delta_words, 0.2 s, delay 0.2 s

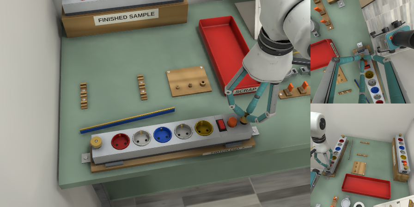R 193 555 382, 0 100 0, -63 0 -77, 9, tips 0 -11 200, 9 5 200, -10 6 200. Camera 645, -2 80 59, 100 2 0

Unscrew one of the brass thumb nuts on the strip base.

R left 1 cw 59 open 1t500500500i500500500m500500500
